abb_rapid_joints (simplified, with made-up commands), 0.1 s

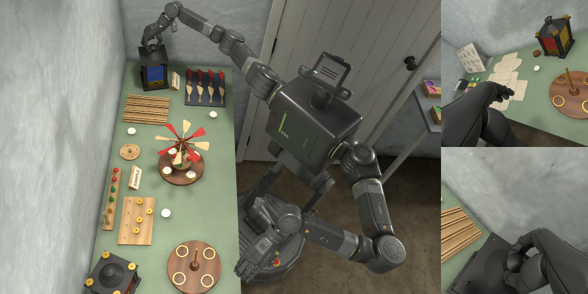R joints 119 117 -92 50 90 -71 -42, 93 -847 224, 1 1 -100, 88 -47 0, 22, tips 15 28 124, 23 64 126, 6 65 125, -10 43 56, -22 42 51. L joints 87 53 -78 116 60 -81 62, 483 203 287, 0 0 -100, -100 0 0, 96, tips 15 12 123, 21 -106 124, 4 -106 125, -13 -107 122, -28 -104 102. Torso joints 361. Base. Camera 939 374 1521, -45 -37 -81, -74 67 10
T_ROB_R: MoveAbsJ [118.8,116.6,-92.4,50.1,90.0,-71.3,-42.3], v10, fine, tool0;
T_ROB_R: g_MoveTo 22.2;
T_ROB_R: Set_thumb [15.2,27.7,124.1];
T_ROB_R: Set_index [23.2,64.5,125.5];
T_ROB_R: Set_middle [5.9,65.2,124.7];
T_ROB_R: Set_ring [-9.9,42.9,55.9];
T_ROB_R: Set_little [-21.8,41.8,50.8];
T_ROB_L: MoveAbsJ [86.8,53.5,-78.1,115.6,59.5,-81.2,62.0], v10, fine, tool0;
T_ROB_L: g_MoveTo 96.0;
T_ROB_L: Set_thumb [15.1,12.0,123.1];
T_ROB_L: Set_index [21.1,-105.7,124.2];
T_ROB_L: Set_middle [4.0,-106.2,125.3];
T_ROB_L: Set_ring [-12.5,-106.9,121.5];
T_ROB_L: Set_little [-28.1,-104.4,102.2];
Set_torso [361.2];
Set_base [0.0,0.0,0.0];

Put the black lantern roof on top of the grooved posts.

T_ROB_R: MoveAbsJ [119.7,116.7,-93.1,49.5,90.9,-71.1,-42.9], v40, fine, tool0;
T_ROB_R: g_MoveTo 7.6;
T_ROB_R: Set_thumb [17.3,49.7,117.2];
T_ROB_R: Set_index [21.5,52.3,121.6];
T_ROB_R: Set_middle [5.7,55.6,120.8];
T_ROB_R: Set_ring [-10.0,43.1,55.8];
T_ROB_R: Set_little [-21.1,41.0,51.4];
Set_base [0.1,0.1,0.0];
